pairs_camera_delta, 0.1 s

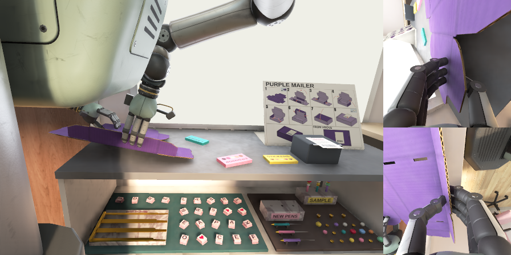R -180 38 637, -35 90 25, 4 28 -96, 0, tips 0 -9 145, 23 4 146, 0 6 147, -23 8 146. L -333 -3 893, 83 53 18, -55 82 12, 0, tips 0 10 145, 23 -6 147, 0 -6 146, -23 -6 146. Base. Camera 1029, 4 -96 -28

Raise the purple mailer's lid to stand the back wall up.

R: position x=+0 y=+1 z=+0 rotation rx=-0.1 ry=-0.1 rz=+0.1 grip=+1 thumb thumb_x=+0 thumb_y=+23 thumb_z=-13 index index_x=+0 index_y=-14 index_z=-7 middle middle_x=+0 middle_y=-16 middle_z=-8 ring ring_x=+0 ring_y=-15 ring_z=-8 | L: position x=-1 y=+0 z=+0 rotation rx=+0.6 ry=+0.1 rz=+0.0 thumb thumb_x=+0 thumb_y=-25 thumb_z=-14 index index_x=+0 index_y=+14 index_z=-7 middle middle_x=+0 middle_y=+11 middle_z=-5 ring ring_x=+0 ring_y=+13 ring_z=-6 | base forward=+0 left=+0 turn_left=+0.0
